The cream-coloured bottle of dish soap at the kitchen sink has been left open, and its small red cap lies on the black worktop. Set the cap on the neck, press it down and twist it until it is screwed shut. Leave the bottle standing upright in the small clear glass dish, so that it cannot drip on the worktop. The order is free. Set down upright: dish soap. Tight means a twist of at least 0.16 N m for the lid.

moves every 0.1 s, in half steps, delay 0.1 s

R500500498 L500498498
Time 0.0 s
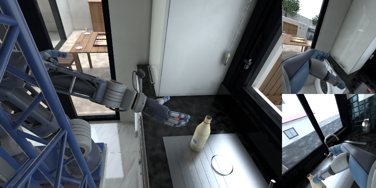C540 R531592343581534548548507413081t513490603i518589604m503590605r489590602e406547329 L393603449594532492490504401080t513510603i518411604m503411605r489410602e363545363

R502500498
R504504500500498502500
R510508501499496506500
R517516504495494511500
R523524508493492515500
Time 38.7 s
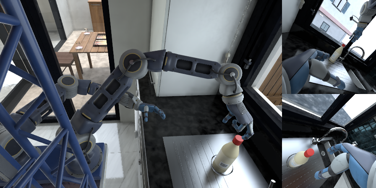C540 R589617342500600500554500416070t512498605i520581605m506580605r492534555e492568377 L522655387531509405405500469080t513511603i518413605m504410605r490410602e405629419

hold
hold
hold
hold
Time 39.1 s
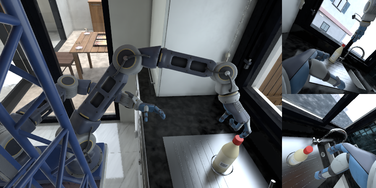C540 R587616342500600500557499418070t512498605i520581605m506580605r492534555e491567377 L522655387531509405405500469080t513511603i518413605m504410605r490410602e405629419

hold
hold
hold
hold
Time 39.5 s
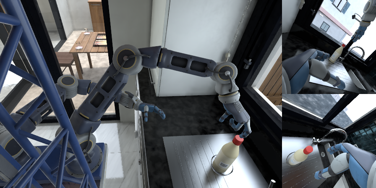C540 R587616342500600500557499418070t512498605i520581605m506580605r492534555e491567377 L522655387531509405405500469080t513511603i518413605m504410605r490410602e405629419

hold
hold
hold
hold
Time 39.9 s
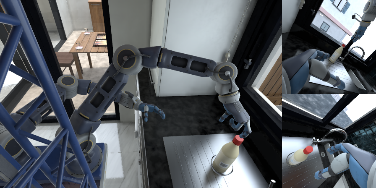C540 R587616342500600500557499417070t512498605i520581605m506580605r492534555e491567377 L522655387531509405405500469080t513511603i518413605m504410605r490410602e405629419

done
